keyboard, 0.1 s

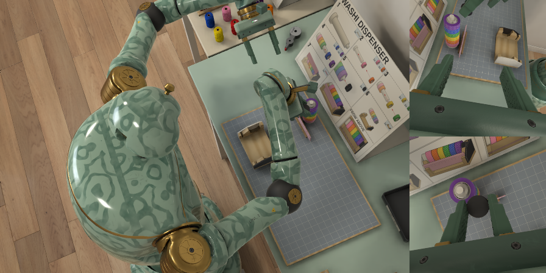R 118 1323 659, 46 88 10, 21 0 -98, 29. L 14 1271 818, 30 57 -77, -93 -1 -37, 66. Base. Camera 1469, -12 91 40, 99 13 0

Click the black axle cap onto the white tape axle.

R> d8 w10 x14
